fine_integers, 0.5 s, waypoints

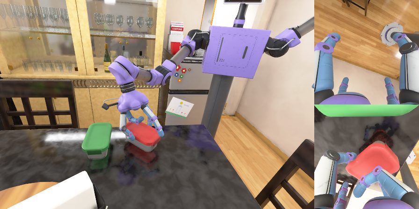R 713 -435 70, 14 34 -93, -92 40 0, 92, tips 0 -53 179, -26 0 113, 1 59 180, -110 0 179. L 444 405 292, 0 0 -100, 0 -100 0, 195, tips 0 110 179, 110 0 179, 0 -110 179, -110 0 179. Camera 1229 -282 494, -87 -15 -48, -21 98 7
71323,-43470,7038,-15398,23509,3020,9181,0,-5280,17890,-2570,-3,11305,102,5861,18027,-10965,-27,17869,44409,40543,29180,-31415,0,2,19540,0,10978,17881,10986,0,17877,3,-10986,17877,-10986,-4,17877

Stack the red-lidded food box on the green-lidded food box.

74931,-49567,14732,-10755,25743,2005,7727,0,-3823,17459,-2564,-8,11335,100,3962,17606,-10996,-27,17857,44399,40559,29179,-31416,1,0,19540,0,10979,17881,10987,0,17877,3,-10987,17877,-10987,-4,17877
